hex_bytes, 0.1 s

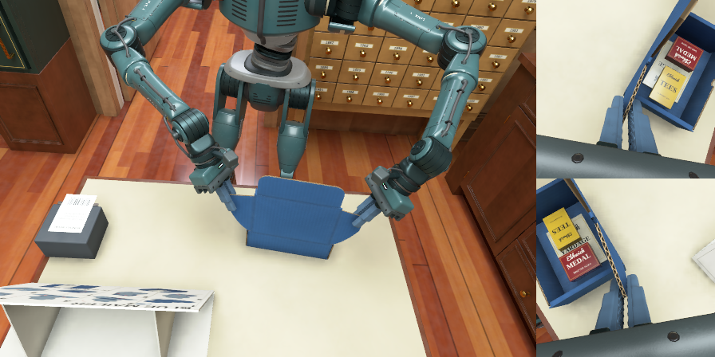R -31 656 512, 44 85 -29, -46 -7 -89, 6. L 256 635 468, -50 85 -15, -19 6 98, 8. Base. Camera 809, 6 74 67, 100 -8 0

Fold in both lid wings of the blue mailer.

7FB7D27FC7FD7EE840FFF7F982F7FB7F87F47C9FFF800800800
